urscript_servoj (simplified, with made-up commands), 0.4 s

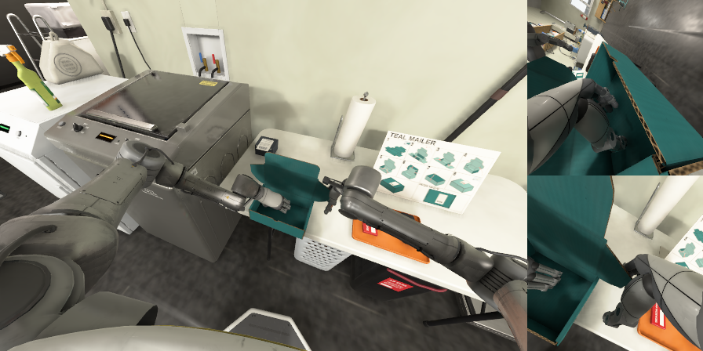R joints 37 45 -53 121 34 -86 84, 573 -153 887, -18 20 -96, 96 -18 -21, 60, tips 12 13 134, 24 91 135, 6 89 135, -11 89 131. L joints 64 42 -108 92 24 -2 10, 603 46 761, 40 -13 -91, 17 98 -6, 59, tips 13 -14 134, 24 -90 135, 7 -88 135, -11 -89 131. Torso joints 766. Base. Head 11 46. Camera 132 14 1466, 68 13 -72, 19 -98 0
right: servoj([0.6478, 0.7923, -0.9326, 2.1111, 0.5908, -1.5007, 1.4733])
right: rq_move(107)
right: set_thumb([0.012, 0.013, 0.134])
right: set_index([0.024, 0.091, 0.135])
right: set_middle([0.006, 0.089, 0.135])
right: set_ring([-0.011, 0.089, 0.131])
left: servoj([1.1147, 0.7345, -1.8771, 1.6051, 0.4124, -0.0280, 0.1777])
left: rq_move(109)
left: set_thumb([0.013, -0.014, 0.134])
left: set_index([0.024, -0.090, 0.135])
left: set_middle([0.007, -0.088, 0.135])
left: set_ring([-0.011, -0.089, 0.131])
set_torso([0.766])
set_base([0.000, 0.000, 0.0000])
set_head([0.1925, 0.8022])

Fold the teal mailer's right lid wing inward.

right: servoj([0.4683, 0.7414, -1.0008, 2.1942, 0.1186, -1.3859, 1.5982])
right: rq_move(112)
right: set_index([0.026, 0.087, 0.136])
left: servoj([1.1020, 0.7231, -1.8784, 1.5838, 0.4153, -0.0278, 0.1756])
left: rq_move(114)
left: set_thumb([0.013, -0.016, 0.134])
left: set_index([0.025, -0.089, 0.136])
set_base([0.000, 0.000, 0.0002])
